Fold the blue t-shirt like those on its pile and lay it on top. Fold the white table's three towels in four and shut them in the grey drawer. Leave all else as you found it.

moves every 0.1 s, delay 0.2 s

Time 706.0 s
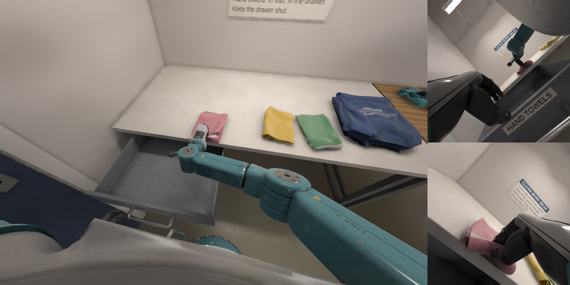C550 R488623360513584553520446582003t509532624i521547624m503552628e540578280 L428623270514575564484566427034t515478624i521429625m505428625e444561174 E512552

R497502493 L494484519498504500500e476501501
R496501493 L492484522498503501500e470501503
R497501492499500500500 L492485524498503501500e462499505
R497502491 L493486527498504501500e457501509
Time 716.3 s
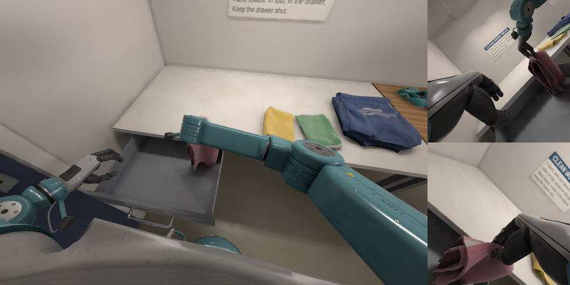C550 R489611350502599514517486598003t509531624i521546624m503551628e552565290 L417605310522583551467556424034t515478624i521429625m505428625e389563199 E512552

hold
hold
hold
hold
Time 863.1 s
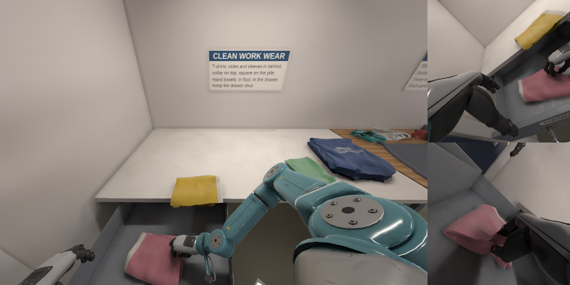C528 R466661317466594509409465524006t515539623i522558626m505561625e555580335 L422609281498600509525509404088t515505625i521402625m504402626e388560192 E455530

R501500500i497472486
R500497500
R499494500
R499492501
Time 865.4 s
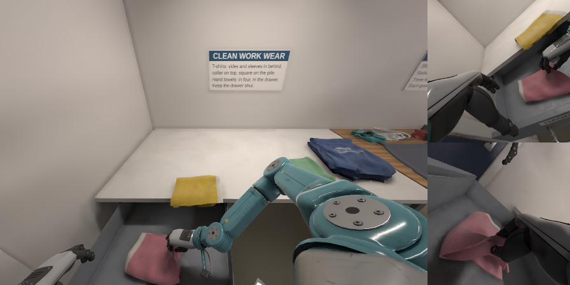C528 R463652318465593509410463524006t514537623i521557626m504559626e556576337 L422609281498600509525509404088t515505625i521402625m504402626e388560191 E455530

Rt501497500i500502499
hold
Rt501500500i500499500
Rt500502500i500501500
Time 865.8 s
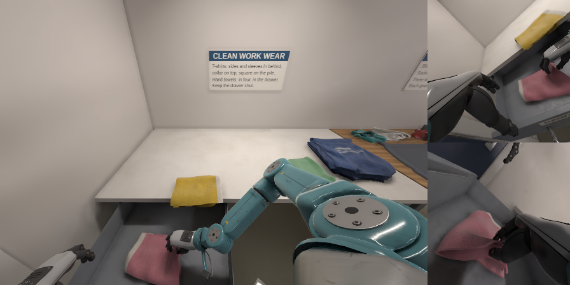C528 R464654318465593509410463524015t515531625i521561625m504561625e555577337 L422609281498600509525509404088t515505625i521402625m504402626e388560191 E455530

Rt500507499i500498500m500499500
Rt500512497i499495499m500497499
Rt501512496i499494498m500496499
Rt501508497
Rt501505498i500498499m500498499
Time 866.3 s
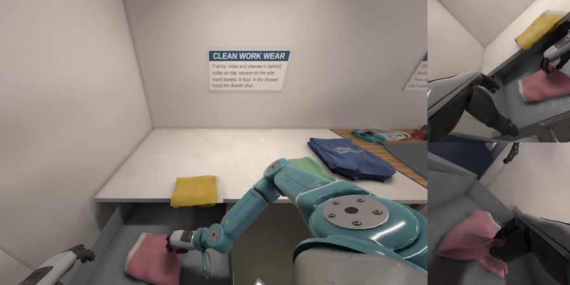C528 R464654317465593509410463524009t515536624i521560625m504560625e555577337 L422609281498600509525509404088t515505625i521402625m504402626e388560191 E455530

Rt501503500i500499500m500499500
Rt500502500
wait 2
R500501500i500499500
R500502500t500501500i501500500m501500500
R500502500t500497500i500502500m500502500
R500502500t500495500i500503500m500504500
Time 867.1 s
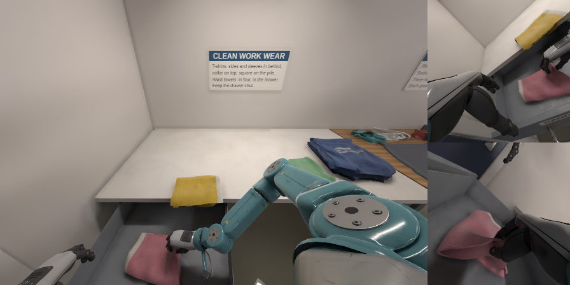C528 R464654318465593510410463524010t515536624i521560625m504560625e556577337 L422609281498600509525509404088t515505625i521402625m504402626e388560191 E455530

Rt500495500i500503500
Rt500495500
Rt500498500
hold
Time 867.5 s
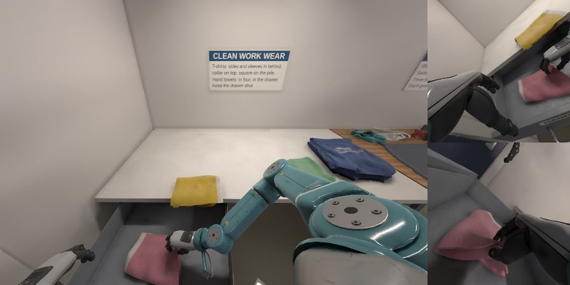C528 R464654318465593509410463524017t515531624i521563625m504563625e555577336 L422609281498600509525509404088t515505625i521402625m504402626e388560191 E455530

Rt500501500
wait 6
R502502500
R503504499
hold
hold
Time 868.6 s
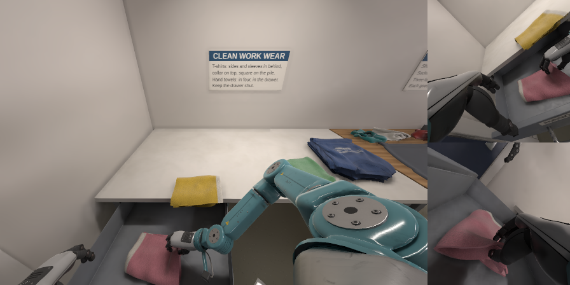C528 R464655317465593509410463524019t515530624i521564625m504564625e556578336 L422609281498600509525509404088t515505625i521402625m504402626e388560191 E455530

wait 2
Rt500505500i500496500m500495500
hold
Ri500496500m500495500
Rt500504500i500496500m500495500
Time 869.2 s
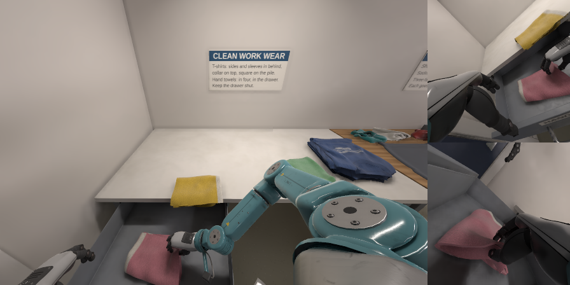C528 R464656317465593509410463524016t515531624i521562625m504562625e556578336 L422609281498600509525509404088t515505625i521402625m504402626e388560191 E455530

Rt500505500i500496500m500495500
Ri500495500m500494500
Rt500506500i500495500m500494500
Rt500503499i500494500m500493499
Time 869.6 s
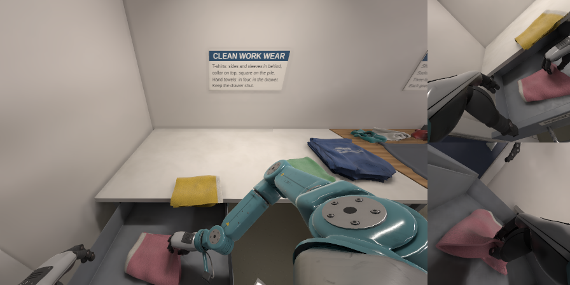C528 R464655317465593509410463524009t515534625i521559626m504557626e556578336 L422609281498600509525509404088t515505625i521402625m504402626e388560191 E455530

Ri500493500m500492499
Ri500492498m501491498
Ri500491498
Rt501520494i499489496m501493496
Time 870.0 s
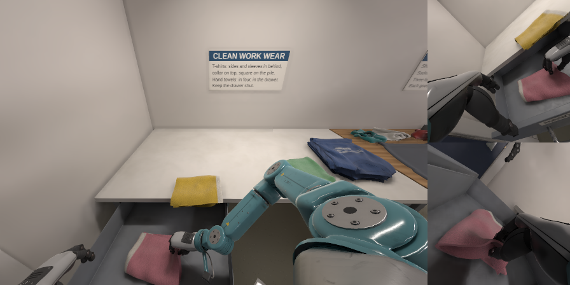C528 R464655317465593509410463524007t515531626i522555627m503553627e556578336 L422609281498600509525509404088t515505625i521402625m504402626e388560191 E455530

Rt503534487i497481491m501490493
Rt505545479i496475486m501486491
Rm501485491
Rt505543479
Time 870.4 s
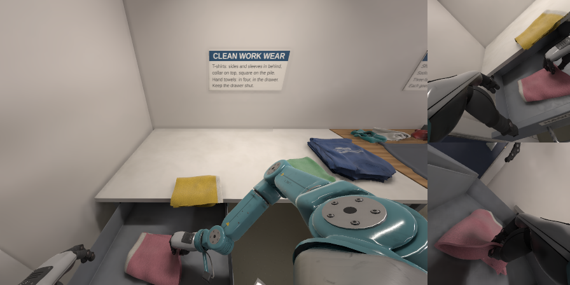C528 R464655317465593509410463524004t515532626i523550626m504551627e556578336 L422609281498600509525509404088t515505625i521402625m504402626e388560191 E455530

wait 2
R500498500
R499496501
R497493501
R496491501
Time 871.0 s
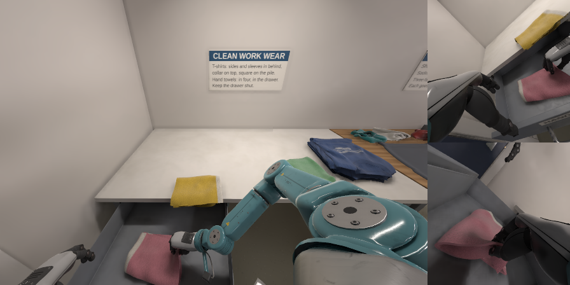C528 R464655317465593509410463524003t515534625i522551626m504552627e556578336 L422609281498600509525509404088t515505625i521402625m504402626e388560191 E455530

R496491501
R496491501
R496491501
R495491501
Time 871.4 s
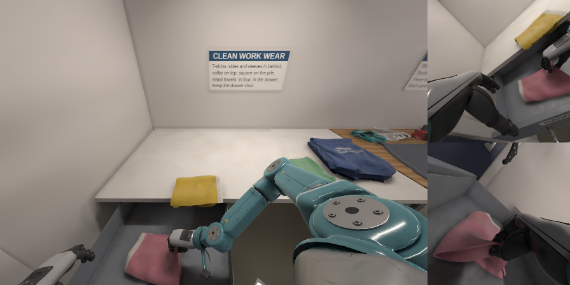C528 R463652318465593509410463524003t515534625i522551626m504552627e556576337 L422609281498600509525509404088t515505625i521402625m504402626e388560191 E455530

R495491501
R495491501
R495491502
R494491502
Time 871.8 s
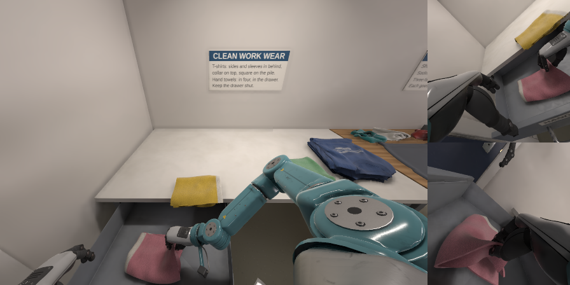C528 R461648318465593509410463524003t515534625i522551626m504552627e555574338 L422609281498600509525509404088t515505625i521402625m504402626e388560191 E455530

R495493501e495495503
R496496501e495496503
R498498501
R500499500
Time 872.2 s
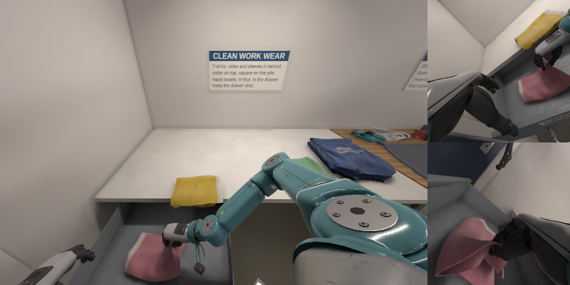C528 R459645319465593509410463524003t515534625i522551626m504552627e554572339 L422609281498600509525509404088t515505625i521402625m504402626e388560191 E455530

hold
hold
hold
hold
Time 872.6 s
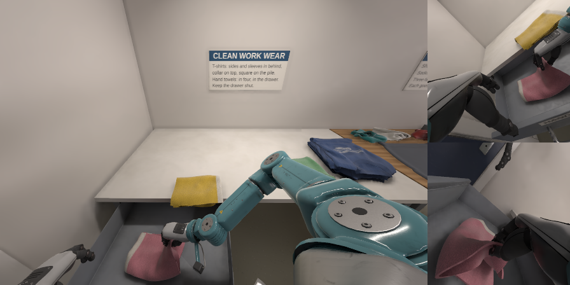C528 R459644319465593509410463524003t515534625i522551626m504552627e553572340 L422609280498600509525509404088t515505625i521402625m504402626e388560191 E455530

R501502500
R502504499500500499500
R504505499500500498500
R506507499500500498500
R507508499499500497500
R507508499499500497500
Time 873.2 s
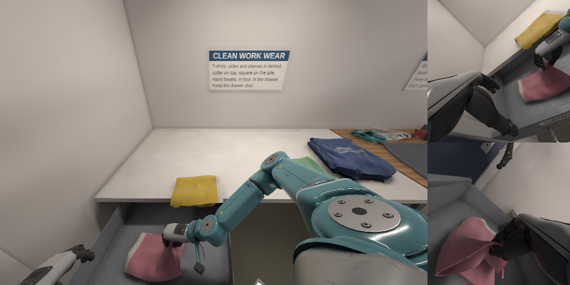C528 R459645319466594509410465524003t515534625i522551626m504552627e553572339 L422609280498600509525509404088t515505625i521402625m504402626e388560191 E455530

R506508499499500497500
R506508499499500497500
R506508498499500497500
R506508498499500497500
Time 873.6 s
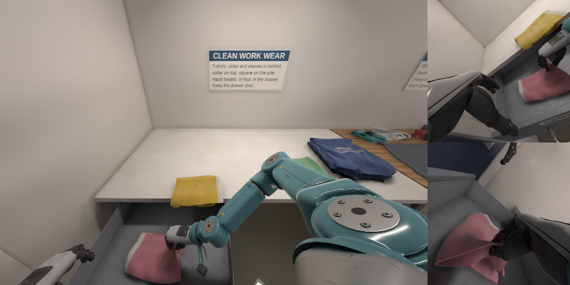C528 R462648318469595509408468524003t515534625i522551626m504552627e554572339 L422609280498600509525509404088t515505625i521402625m504402626e388560191 E455530

R506508498499500496500
R506507499499500495500
R506507499498500494500
R506508498498500493500
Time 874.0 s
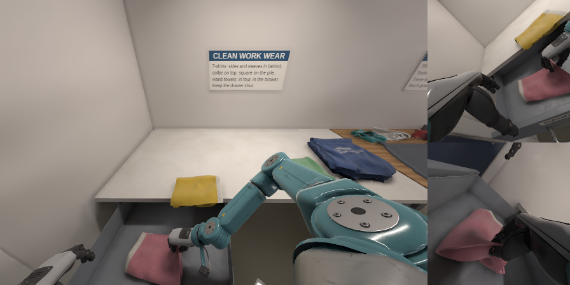C528 R465652317475596507407474525003t515534625i522551626m504552627e554573339 L422609280498600509525509404088t515505625i521402625m504402626e388560191 E455530

R506508498498500492500
R505508499498500492500
R501509500498500492500e485494504
R499509500498500492500e482494503
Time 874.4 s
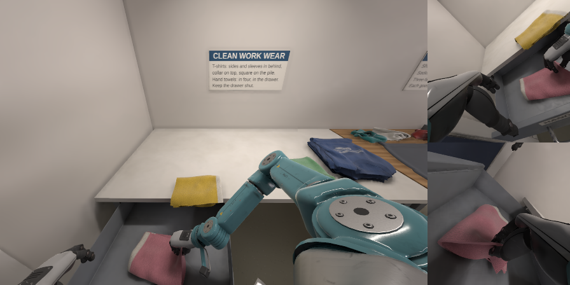C528 R468656317484599504405484525002t515534625i522551626m504551627e551571340 L422609280498600509525509404088t515505625i521402625m504402626e388560191 E455530

R498508501498500493500e484496502
R498507501499500495500e488498501
R499506500
hold
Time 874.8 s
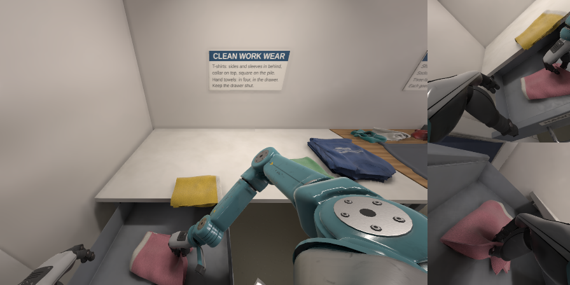C528 R468658317495600502403495525002t515534625i522550625m504551626e545569341 L422609281498600509525509404088t515505625i521402625m504402626e388560192 E455530

hold
Rt505541479i497476487m501486492
R502505500t503528488i498488494m500496496
Rt501500497i500513500m500517500
R503504500t500480499i500529501m500529501
R503503500t501475499i500531499m501525500
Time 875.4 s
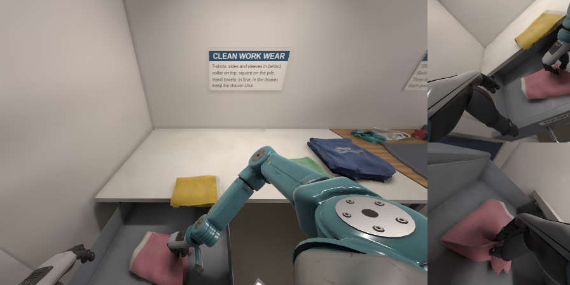C528 R468659317497600502403497525003t515534625i521551626m504551626e543568342 L422609281498600509525509404088t515505625i521402625m504402626e388560192 E455530

R502501500t500475500i499527498m501522499
Rt500489500i499518497m501517498
R501500500t500498500i500512497m500513498
R501500499i500506499m500509499
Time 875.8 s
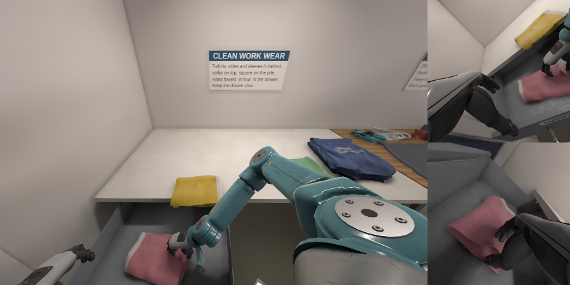C528 R469659316497600502403497525052t515513624i521580625m504578625e544569341 L422609280498600509525509404088t515505625i521402625m504402626e388560191 E455530

R502499499t500502500i500502500m500504500
Ri500496502m500500501
R501499500i500492502m500498501
Ri500491502m500496501
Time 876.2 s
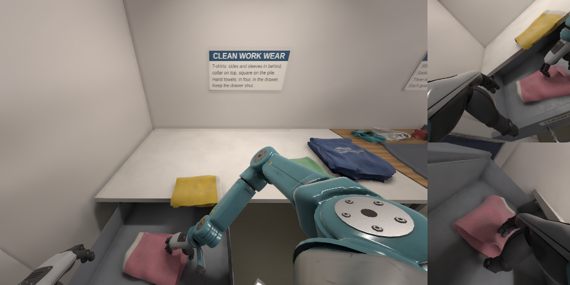C528 R469659316497600502403497525066t515510624i521591623m504590623e545569341 L422609280498600509525509404088t515505625i521402625m504402626e388560191 E455530

R501499500i500493501m500495501
R502499500i501495501m500495501
Ri501496500m500495501
R502500499
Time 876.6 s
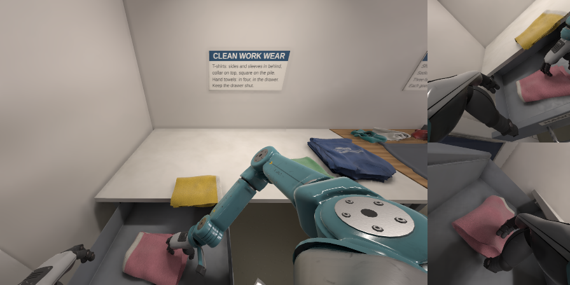C528 R470659316497600502403497525059t515511624i521584625m504587625e545568341 L422609280498600509525509404088t515505625i521402625m504402626e388560191 E455530

hold
Rm499498500
Ri500501500
hold
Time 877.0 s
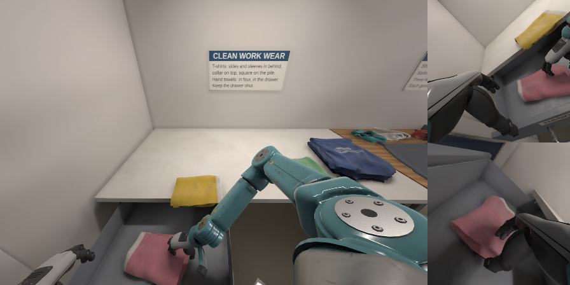C528 R470658316497600502403497525055t515511624i522580625m504582625e546568341 L422609280498600509525509404088t515505625i521402625m504402626e388560191 E455530

hold
Ri500501500
hold
Ri500501500
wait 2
Rm501500499
Rt500506500i500494500m501494500
R500499500500500501500t500511500i500490500m500489500
R501499500500500503500t500509500i499495500m500497500
R501500500501500504500t500501500i500499500m500499500
R501500500501500505500t500502500i500497500m500497500
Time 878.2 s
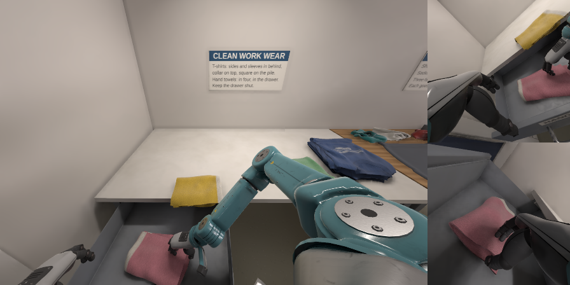C528 R470658316496600502403496525042t515518624i522575625m504575625e546568341 L422609280498600509525509404088t515505625i521402625m504402626e388560191 E455530

R500500500501500505500t501508499i500493499m500495499
R500499501501500505500t502523495i499484497m500491498
R500499501502500505500t500502500i500499500m500498500
R501500500502500505500t500503500i500498500m500498500
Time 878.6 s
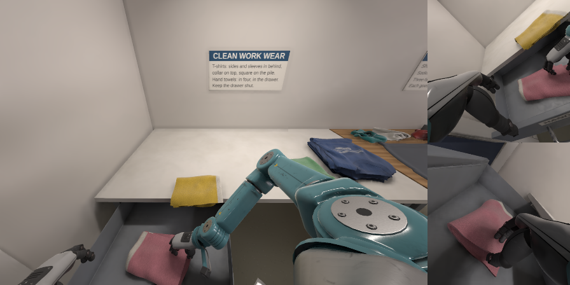C528 R470658316489599503404489525033t516523624i521570625m504572625e550571340 L422609280498600509525509404088t515505625i521402625m504402626e388560191 E455530

R501500500501500505500t500505499i500496499m500496500
R501500500501500504500t499494501i500504501m500501501
R500500500501500503500i500505501
hold
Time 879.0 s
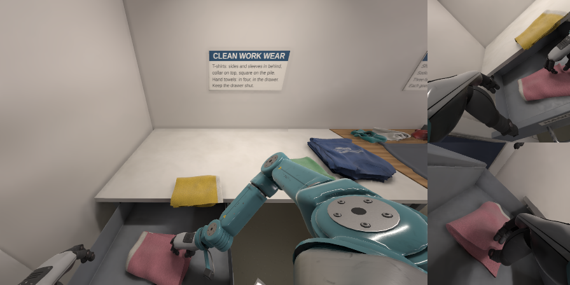C528 R470658316483598505405482525022t516530623i521566624m504569625e553573339 L422609280498600509525509404088t515505625i521402625m504402626e388560191 E455530

R500500500500500501500
hold
hold
hold
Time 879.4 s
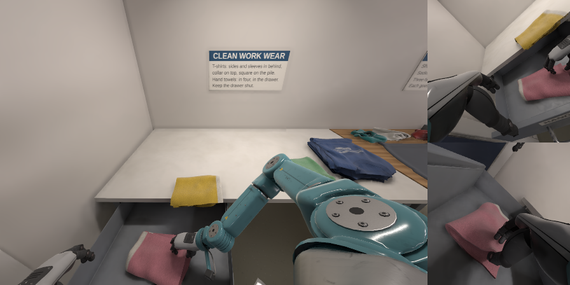C528 R470658316480598506405479525032t515524624i521570625m504571626e555574338 L422609280498600509525509404088t515505625i521402625m504402626e388560191 E455530

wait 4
R500502500
R500503500
R500505500
R500507500
R500507500
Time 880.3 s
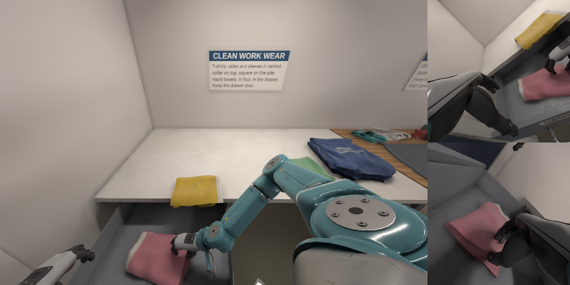C528 R470659316480598506405479525032t515523624i521570625m504571626e555574338 L422609280498600509525509404088t515505625i521402625m504402626e388560191 E455530

R500507500
R500507500500500501500e497503499
R500506500
R501506500t501499500
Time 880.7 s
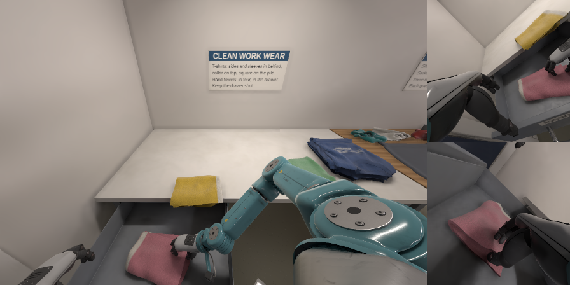C528 R470661316479598506405479525032t515523624i521570625m504571625e554576337 L422609281498600509525509404088t515505625i521402625m504402626e388560192 E455530

Rt501498501
Ri500501500m500501500
Rt501497501
hold
R500506501500500500500t501503500i500496500m500496500
R500506501501500501500t501504500
R499506501501501503500m500496500
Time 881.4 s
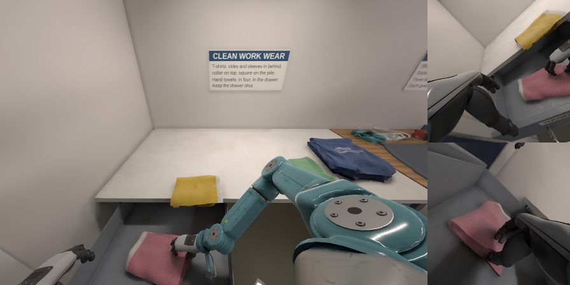C528 R470661316478597506406478524031t515525624i521570625m504571625e554576338 L422609281498600509525509404088t515505625i521402625m504402626e388560192 E455530

R499506501501501504500t500503500i500496500m500496500
R499505501501500504500i500496500m500496500
R499505501501500504500t500501501i500496501m500496501
R499506501501500504500t500501500i500496500m500496500
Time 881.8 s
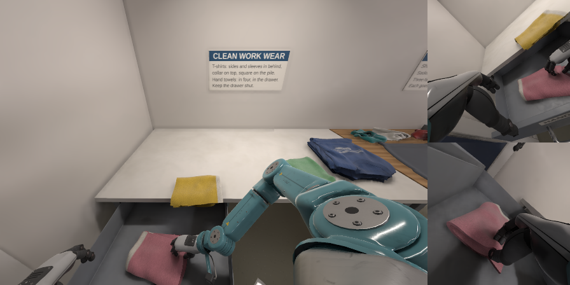C528 R469661317474596507407473525021t515530624i521566625m504566625e555577337 L422609281498600509525509404088t515505625i521402625m504402626e388560192 E455530

R499506501501500504500t500502501i500495500m500496501
R499506501501500503500t500502500i500493499m500495500
R498506501501500502500i500494500m500495500
R499506501i500493500m500497500
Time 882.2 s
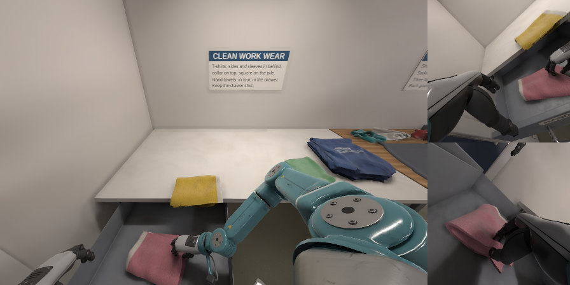C528 R468661317468594509409467524016t515532624i521562626m504563625e556580335 L422609281498600509525509404088t515505625i521402625m504402626e388560192 E455530

R500506501500500501500t501507498i500494498m500497499
Rt502521493i499485494m500492497
Rt504534485i499477488m501488494
R501506500t504536483i498475488m501487494
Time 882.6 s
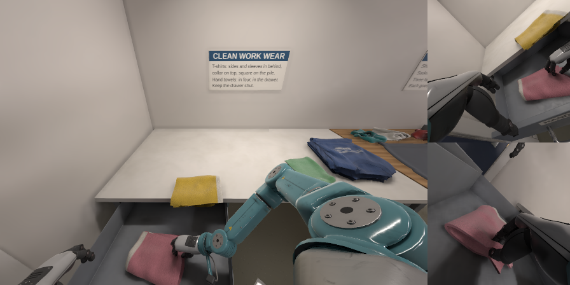C528 R467661317466593510410464523014t515532624i521559627m504561626e557580335 L422609281498600509525509404088t515505625i521402625m504402626e388560192 E455530

hold
hold
hold
Rm500490496
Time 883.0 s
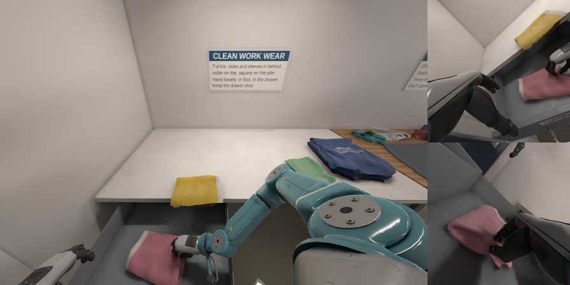C528 R467661317465593510410464523005t518537623i522557625m505557623e557581334 L422609281498600509525509404088t515505625i521402625m504402626e388560192 E455530

hold
Rt502532484i497476489
Rm500489496
hold
Rt502533483m500489495
Ri498475488
hold
Ri498475488
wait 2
R501503500
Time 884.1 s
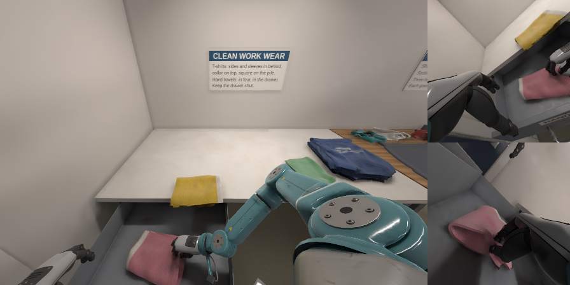C528 R467661317465593510410463523004t518537623i521557625m505556624e557581334 L422609281498600509525509404088t515505625i521402625m504402626e388560192 E455530

R501500501
R500497501
R498494501
R497492502
R497491502
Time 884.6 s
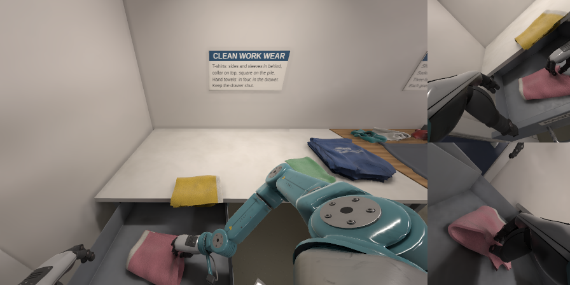C528 R467660317465593509410464523003t518537623i521556625m505555624e557580335 L422609280498600509525509404088t515505625i521402625m504402626e388560191 E455530

R497490502
R496490501
R496491501t502533483
R496491501
